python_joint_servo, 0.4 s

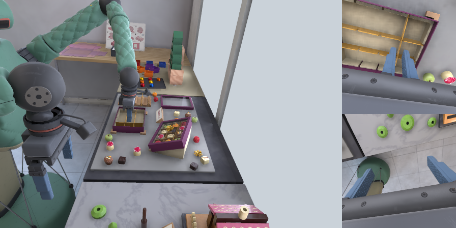R joints 9 110 5 116 114 -94 26, 545 -564 1052, 0 0 -100, 0 -100 0, 110. L joints 128 17 -126 112 -61 59 75, 648 -48 880, 0 0 -100, 0 -100 0, 14. Torso joints 477. Base. Camera 745 -923 1428, 10 86 -50, 99 -6 9
right.servo_j([0.166, 1.916, 0.085, 2.032, 1.986, -1.636, 0.462])
right.gripper.move(0.110)
left.servo_j([2.238, 0.294, -2.196, 1.962, -1.057, 1.022, 1.314])
left.gripper.move(0.014)
torso.move(0.477)
base.move(0.000, 0.000, 0.000)

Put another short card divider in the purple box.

right.servo_j([0.161, 1.918, 0.088, 2.032, 1.987, -1.635, 0.463])
left.servo_j([2.227, 0.425, -2.171, 1.990, -1.103, 1.103, 0.921])
